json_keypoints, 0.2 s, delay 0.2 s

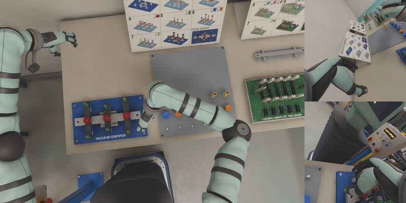R 385 -110 101, 0 1 -100, -71 71 0, 42, tips 13 12 105, 20 66 106, 5 67 105. L 662 122 296, 0 0 -100, -49 87 0, 50, tips 13 -8 105, 20 -71 106, 5 -71 106. Base. Camera 308 -125 1042, 17 -2 -99, -15 -99 0
{"right": {"points": [384.9, -110.5, 221.3, 407.4, -131.7, 101.3, 363.5, -87.6, 101.4], "thumb": [12.8, 12.0, 104.6], "index": [20.4, 66.5, 105.7], "middle": [5.4, 67.3, 105.3]}, "left": {"points": [661.5, 122.4, 415.9, 644.8, 152.9, 295.8, 679.0, 91.9, 295.9], "thumb": [12.6, -8.1, 104.6], "index": [20.3, -70.6, 105.5], "middle": [5.4, -70.7, 105.6]}, "base": [0.0, 0.0, 0.000]}

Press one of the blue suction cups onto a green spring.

{"right": {"points": [407.0, -188.7, 186.8, 429.7, -211.3, 66.8, 384.5, -165.9, 66.8], "thumb": [12.9, 10.6, 104.6], "index": [20.3, 67.3, 105.7], "middle": [5.4, 67.5, 105.3]}, "left": {"points": [661.6, 122.1, 415.8, 644.9, 152.7, 295.8, 679.1, 91.7, 295.9], "thumb": [12.7, -7.8, 104.6], "index": [20.3, -71.2, 105.5], "middle": [5.4, -71.2, 105.7]}}
